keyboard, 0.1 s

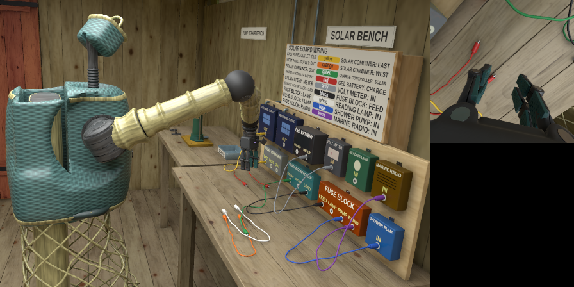R 202 604 1899, 6 100 -7, -67 -1 -75, 54. Base. Camera 726, 1 26 97, 100 -5 0

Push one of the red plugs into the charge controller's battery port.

> d13 f11 w14 e3
